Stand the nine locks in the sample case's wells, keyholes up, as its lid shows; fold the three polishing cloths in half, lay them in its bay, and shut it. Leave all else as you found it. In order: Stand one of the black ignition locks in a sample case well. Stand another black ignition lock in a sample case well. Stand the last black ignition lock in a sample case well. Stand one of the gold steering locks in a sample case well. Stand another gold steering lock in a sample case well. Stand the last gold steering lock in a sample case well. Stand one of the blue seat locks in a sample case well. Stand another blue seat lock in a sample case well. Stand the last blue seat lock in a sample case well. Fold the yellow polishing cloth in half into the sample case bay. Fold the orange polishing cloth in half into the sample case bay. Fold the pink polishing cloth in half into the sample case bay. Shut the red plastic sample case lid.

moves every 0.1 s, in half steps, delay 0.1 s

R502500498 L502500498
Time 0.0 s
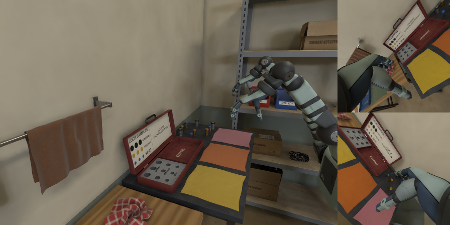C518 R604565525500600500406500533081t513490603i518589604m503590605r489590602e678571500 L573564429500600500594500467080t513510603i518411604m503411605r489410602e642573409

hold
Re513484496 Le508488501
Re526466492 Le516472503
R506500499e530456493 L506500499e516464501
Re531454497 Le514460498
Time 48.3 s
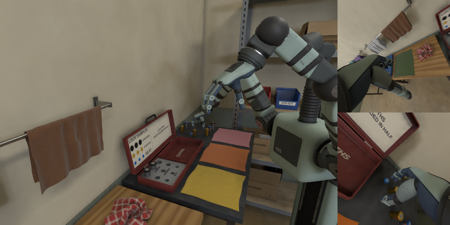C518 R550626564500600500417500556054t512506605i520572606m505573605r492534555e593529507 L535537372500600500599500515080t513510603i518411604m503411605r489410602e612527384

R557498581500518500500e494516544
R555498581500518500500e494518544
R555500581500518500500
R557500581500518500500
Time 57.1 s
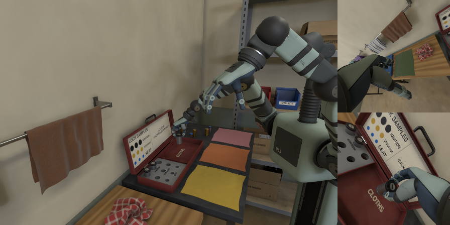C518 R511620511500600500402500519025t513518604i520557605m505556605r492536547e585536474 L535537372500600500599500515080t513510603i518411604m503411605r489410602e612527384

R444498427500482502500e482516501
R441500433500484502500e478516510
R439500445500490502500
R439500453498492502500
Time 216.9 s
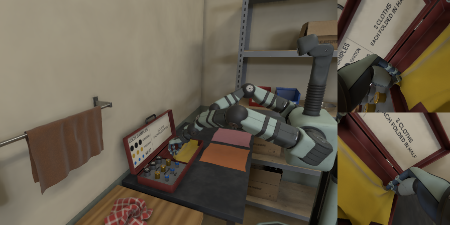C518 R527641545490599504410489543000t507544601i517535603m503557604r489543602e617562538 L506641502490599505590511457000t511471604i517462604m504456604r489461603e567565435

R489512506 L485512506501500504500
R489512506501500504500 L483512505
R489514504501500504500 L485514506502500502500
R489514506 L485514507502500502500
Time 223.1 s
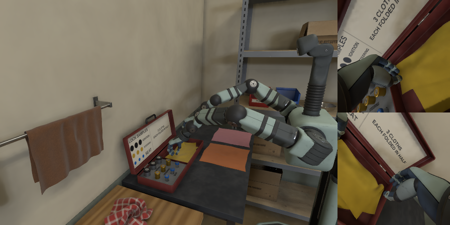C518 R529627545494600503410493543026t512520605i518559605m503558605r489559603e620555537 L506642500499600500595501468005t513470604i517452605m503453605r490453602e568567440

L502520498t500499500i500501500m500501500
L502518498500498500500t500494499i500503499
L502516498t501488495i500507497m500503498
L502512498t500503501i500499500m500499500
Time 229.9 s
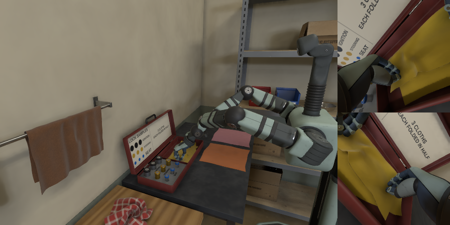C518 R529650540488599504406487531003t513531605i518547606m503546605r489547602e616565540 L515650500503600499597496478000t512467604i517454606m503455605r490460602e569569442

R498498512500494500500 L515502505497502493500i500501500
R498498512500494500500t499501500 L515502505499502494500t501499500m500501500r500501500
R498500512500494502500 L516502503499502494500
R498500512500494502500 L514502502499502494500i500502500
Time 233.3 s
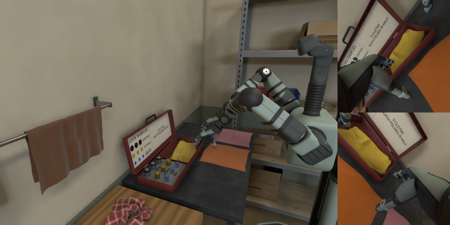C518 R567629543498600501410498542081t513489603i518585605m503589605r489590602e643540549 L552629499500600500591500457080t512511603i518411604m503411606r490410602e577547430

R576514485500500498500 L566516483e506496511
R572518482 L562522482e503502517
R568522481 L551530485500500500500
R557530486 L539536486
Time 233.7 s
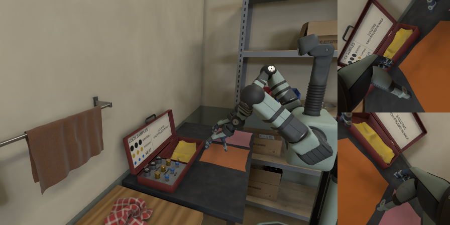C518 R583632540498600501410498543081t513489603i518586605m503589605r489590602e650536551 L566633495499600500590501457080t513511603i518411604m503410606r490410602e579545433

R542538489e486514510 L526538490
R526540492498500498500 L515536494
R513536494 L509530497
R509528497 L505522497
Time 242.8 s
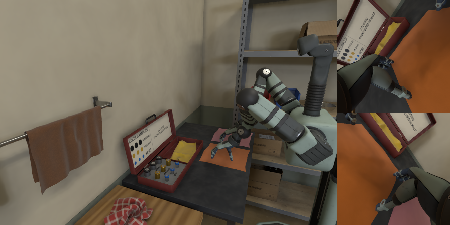C518 R593646537499600500410499543081t513489603i518588605m503589605r489590602e645541553 L572646493499600500591501458080t513511603i518411604m503410606r490410602e578550441

R503514496 L502512498
R502516498 L502514498
R502514498 L502516500
R502514498 L502514500
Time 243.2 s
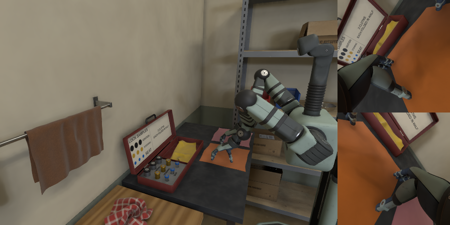C518 R594649537499600500410499543081t513489603i518588605m503589605r489590602e642543553 L572649493499600500590501457080t513511603i518411604m503410606r490410602e578552443

R502512498 L502512498
R503510496 L502510498
R503508496 L502508498
R500506498 L502506498
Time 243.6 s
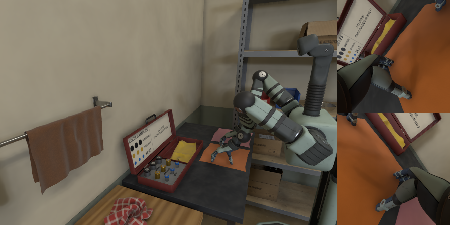C518 R594652537499600500410499543081t513489603i518588605m503589605r489590602e640545553 L572651493499600500591501458080t513511603i518411604m503410606r490410602e577554444

R500504498 L502506498
R502504498 L502506498
L500506498500500500500
L500506498
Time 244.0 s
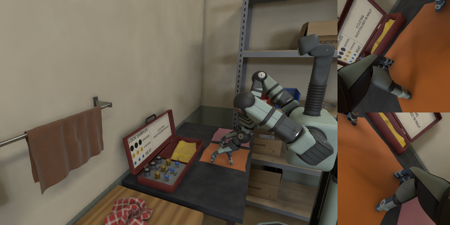C518 R594652537499600500410499543081t513489603i518588605m503590605r489590602e638546553 L572652493498600500591502458080t512511603i518411604m503410605r490410602e577555445

Lm501500500
hold
Lt500499500
hold
Lm501500501
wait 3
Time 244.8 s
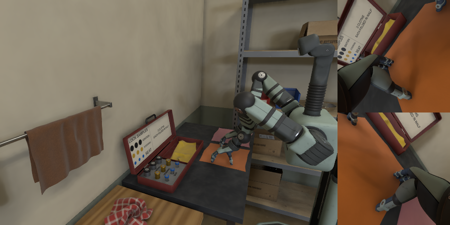C518 R594652537499600500410499543081t513489603i518588605m503590605r489590602e638546553 L572652493498600501591502458080t513511603i518411604m503410605r490410602e577555446

Lt500498501
hold
Lt500498500
Lt500498500
Lt500497500
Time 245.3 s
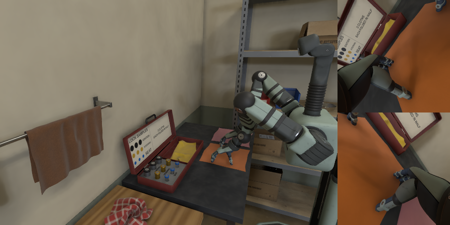C518 R594652537499600500410499543081t513489603i518588605m503590605r489590602e638546553 L572652493498600501591502458080t513511603i518411604m503410605r490410602e577555446

hold
Lt500497501
Rm500499501 Lt500496501m500501501
hold
Lt500495501
hold
Lt500497500
Lt500498500
Lt500499500
Lt500499500
hold
hold
Rm500499500
Lm501502500
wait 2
R500502498
Lm501502501
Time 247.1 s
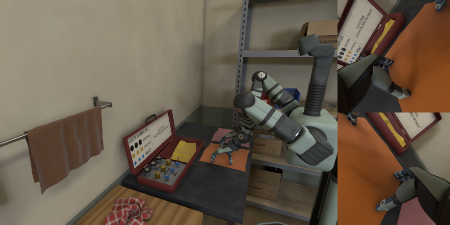C518 R594652537499600501410499543081t513489603i518588605m503589605r489590602e638546553 L572652493498600501591502458080t513507603i518411604m503410605r490410602e577555446

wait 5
Rm501500500
hold
Lm500502502
hold
hold
Rm500500501
Lt500502500
hold
R500502498500500500500t499509502i500497501m500496500r500497500 Lt499490502i500506501m500504499r500503500
R500504498t499511502i500495501m500495500r500495500 Li500508501m500505499r500505500
Li500507501
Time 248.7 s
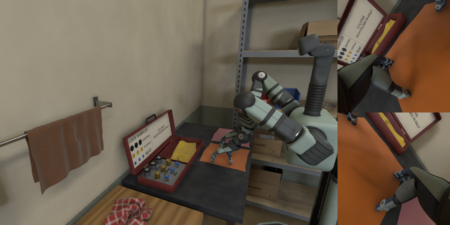C518 R594652537498600501410498543081t513490603i518587605m503589605r489589603e638546553 L572652493497600501591503458080t513507603i518412605m503411606r490410602e577555446

Rt500506501i500498500m500494500r500496500 Lt500496501i500506500m500506500r500504500
Rt500502500r500496500 Li500506500m500507501r500504500
Ri500500499m500495500 Lr500504500
Rt500501501i500505499m500494501r500496500 Li500506500m500507501r500504500
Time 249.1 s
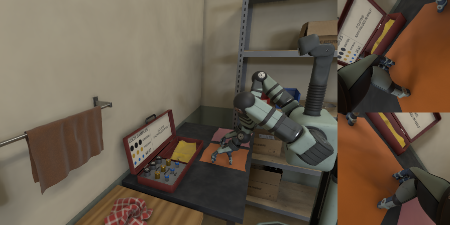C518 R594652537498600501410498543077t512494604i517582606m503585605r489584603e638546553 L572652494498600501591502458077t513506604i517420605m503413604r490416602e577555445

Rr500496500 Li500506500r500504500
Rm500494501r500496500 Li500506501r500504500
Rm500495500r500496500 Li500506501m500501501r500504500
Rt501500500r500496500 Li500506500r500505500
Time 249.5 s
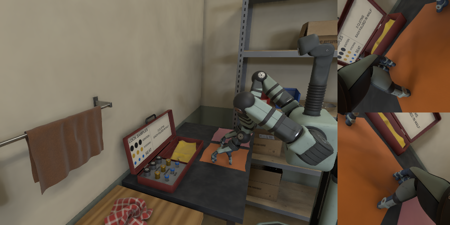C518 R593652537498600501410498543077t512494605i517585606m503583605r489579602e638546553 L572652494498600501590502457075t513507604i517425605m503414605r490421602e577555445

Rr500496500 Li500504500
Rm500495500r500496500 Lr500505500
Rm500495500r500496500 Li500505500r500505500
Rr500496500 Lr500505500
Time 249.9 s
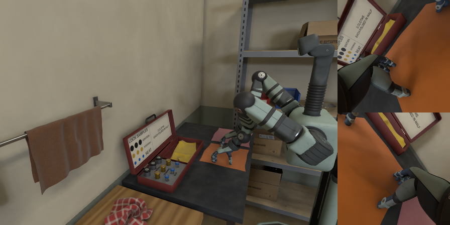C518 R593652537499600501410498543076t512494605i518586605m503581605r489574602e638546553 L572652494498600501590502457073t513506604i517427605m503413605r490426602e577555446

Rm500495500r500495500 Lr500505500
R504504499m500495500r500495500 Li500505500r500505500
Rm500495500r500495500 Lr500505500
Rm500495500r500495500 Li500505500r500505500
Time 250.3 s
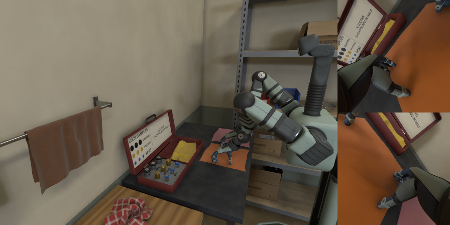C518 R593652537499600501410499543075t513494605i518586605m503578605r489569602e638546553 L572652494498600501590502457073t513506604i517428605m503413605r490432602e577555446

Rm500495500r500495500 Lr500505500
Rm500495500r500494500 Lr500505500
Rm500495500r500494500 Lr500505500
Rm500495500r500494500 Lr500505500
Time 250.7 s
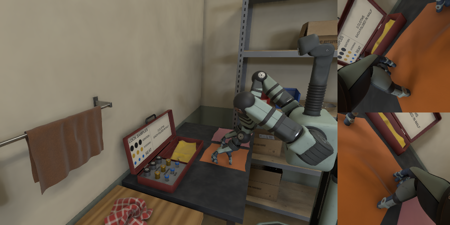C518 R593652537499600501410499543074t513495605i518586605m503576605r489563603e638546553 L572652494498600501590502457072t513506604i517429605m503414605r490438602e577555446

Rm500495500r500494500 Lt500487502i500505500m500503500r500487500
Rm500495500r500494500 Lt501475501i500511499m500507500
Rm500495500r500494500 Lt501465500i500517498m500510501
Rm500495500r500494500 Lt502466499i500517498m500510501r500496499
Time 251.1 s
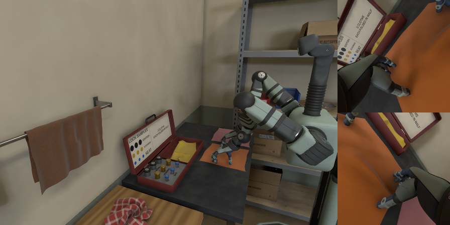C518 R594652537499600501410498543073t513495605i518586605m503574605r489555603e638546553 L572652493498600501590502457068t512503604i517430605m503414605r490432603e577555445

Rt500499500m500495500r500494500 Lt502469496i500512498m500510500r500502500
Rm500495500r500494500 Lt502473495i500507499m500509500r500504500
Rm500495500r500494499 Lt502475494i500506499m500509499r500506500
Rm500495500r500494499 Lt502478492i500511497m500515498r500508500
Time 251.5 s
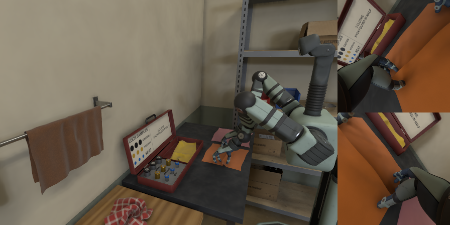C518 R594652537498600501410498543071t513495605i518586605m503571605r489548603e638546553 L573652493499600500590501457032t513480604i517448603m503423605r490430602e577554445

Rr500494500 Lt501486495i499512497m500514499r500510500
Rm500495500r500495500 Li499511497m500514499r500511500
Rr500495500 Lt501491497i499511497m500513499r500510500
Lt502489496i500512496m500511499r500508500
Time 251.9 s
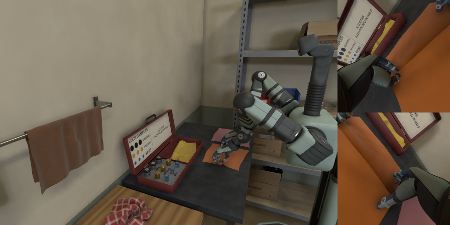C518 R593652537498600501410498543071t513494605i518586605m503569605r489541602e638546553 L572652494498600501590502457009t514465600i517453603m503433604r490440602e577555446

Rm500495500 Lt502488495i500513495m500509499r500507500
Rm500495500 Lt502487494i500514495
Lt502485494i499515495m500506499r500505500
Rt500507502i500498501m500498500r499517502 Lt502485493i499516494m500506499
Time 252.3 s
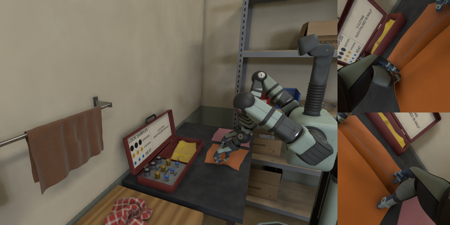C518 R593652537498600501410498543070t513494605i518586605m503567605r489538602e638546553 L572652493498600501590502457005t514466601i517454604m503442604r490449602e577555445

Rt500519503i500491502m500495499r500534500 Lt502484493m500506499r499504500
Rt501530502i500485503m500492498 Lt503482492i501517493m501506499r500504500
Rt501531501i500486502m500491498 Li500518493
Rt501529500r501506499 Lm501506498r500504499
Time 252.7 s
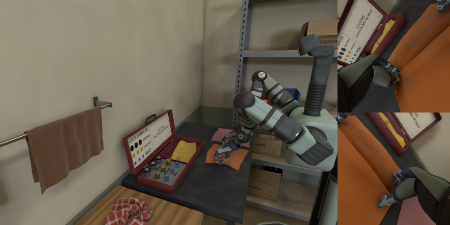C518 R594652536499600500410499543061t512498606i518580607m503564605r489565603e639546553 L572652494498600501590502457004t513466601i516455605m503444604r489452603e577555445

Rt501524498i500492500 Lt503481491i500519492m500507498r500504499
Rt502522497m500498500r500499500 Li499519492r500504499
Ri500495500m500498500r500498500 Lt503480491
Rt502518497i500495500m500497500 Lt503479490i498519491m500507498r500503499
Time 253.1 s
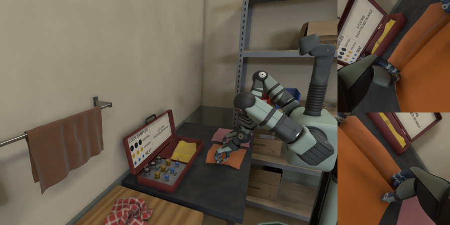C518 R594652536500600500410500543041t512511607i517571608m503558603r490571602e639545553 L572652493498600501591502458002t513466602i517456606m503446604r489454603e577555445

Rt502519495i500491498m500494499r500497500 Li498519491r500504499
Rt503524491i500482495m500485498r500494500 Lt503478490m501507498
Rr500491500
Rt501514493i500480495m501484498r500489500
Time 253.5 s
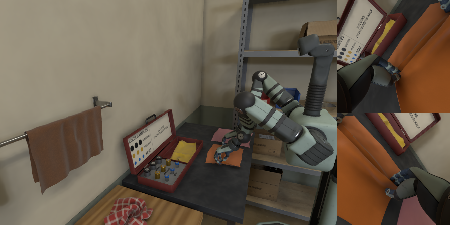C518 R593652537498600501410498543015t514531602i518566606m503552603r490568602e638546553 L572652494498600501591502458001t513466602i518457606m503447604r489456602e577555445

Rt500508497i500487497r500488500 Li497520490r501503500
Rt500508497m501488498r500488500 Lm500507497
Rt500511496i499491498m500488497r500488500 Lr501505498
Rt500512495i499491497m500487496r500489500 Lr501506497
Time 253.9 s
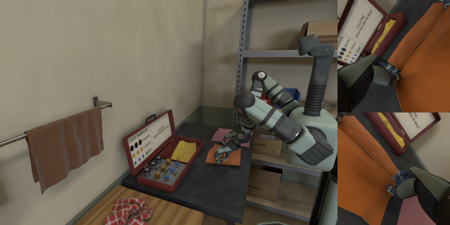C518 R593652537498600501410498543000t516536600i518553604m504544605r489554602e638546553 L572652493498600501591502458001t513465602i518456606m503447605r489456603e577554445

Rt500514494i499490497m500487495
Rt500515493i500489496r500494499
hold
Ri500488496r500497500
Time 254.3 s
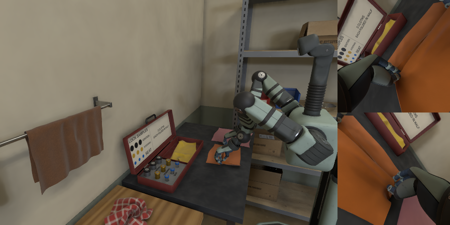C518 R593652537498600501410498543000t516536601i517552604m503540606r489543602e638546553 L572652494498600501591502458001t513465602i518456606m503448605r490460601e577554445

Rt500516492r500498500
hold
Rr500499500
Rr500499500
Ri499487496
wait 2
R507504497t500517492r500499500 L505504497
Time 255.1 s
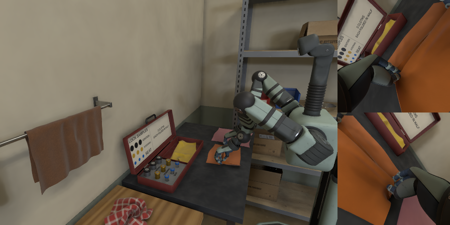C518 R593652537498600501410498543000t516536601i518551605m503540606r489539602e638546553 L572652493498600501591502458001t513465602i518456606m503448605r490460601e577554445

R506500499 L505500497
R504494499 L504496499
R504488499 L502488498
R502480498t500518491i499487495 L500480498
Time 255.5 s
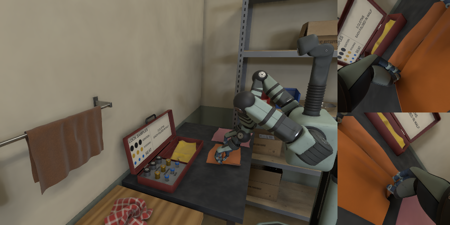C518 R594651537499600501410499543000t516537602i517551605m503538606r489538602e639545553 L572651494499600500590501457000t513465602i519456606m503449604r490460601e577554445

R500474500 L500474498t503479490
R498470500 L500470498
R498470500i500487495 L498470500m500501500
R500472500 L498472500t505480490i496521490e499490482
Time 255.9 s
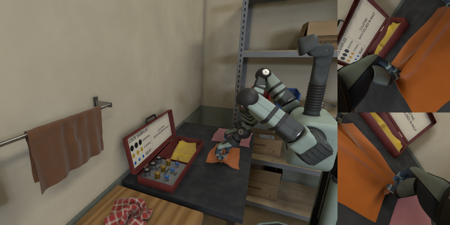C518 R593645537499600500410499543000t517538601i516551605m504537605r489538602e644541552 L572645494499600500590501457000t511463602i519456606m503454602r490462600e579550442

R500476500 L500476500
R500482500 L500484498
R500490500 L500490498t505480490m500502500
R500496500
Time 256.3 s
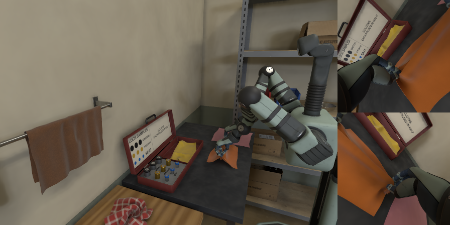C518 R593641537499600500410499543000t517538601i517551605m504536604r489538602e648538552 L572641494499600500590501457000t511462602i520457606m503454602r490462600e579548439

hold
Lt505481490
hold
Lm501503499
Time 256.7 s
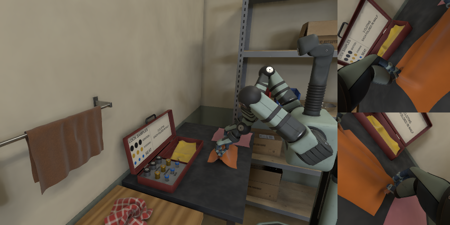C518 R593641537499600500410499543000t517538601i517551605m504536604r489538602e648538552 L572640494499600500591501458000t510459601i520458606m503453603r490462600e579547439

hold
Lt505486493
hold
Li498510494
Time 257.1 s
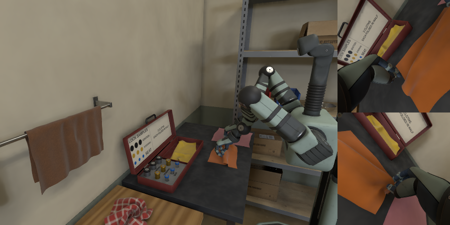C518 R593641537499600500410499543000t517538601i517551605m504536604r489538602e648538552 L572641494499600500591501458000t510456600i517466602m504451604r490462600e579548439

Li499507496r500499500
hold
Li499507496
Lt504496498i501499499m500500499r499494502
L502500500t503516505i502480503m499490501r499486503
L504502499t502529506i503468502m499483501r499477502
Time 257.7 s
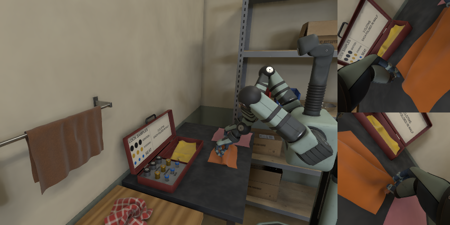C518 R593641537499600500410499543000t517538601i517551605m504536604r489538602e648538552 L572641494499600500591501457000t510455600i517465602m504450604r490459601e579548439

L506502499t501535506i502469502m500486501r500476500
L506504499i500479500m500488500
L508506499t500513500
L509508497i499497500m500497500
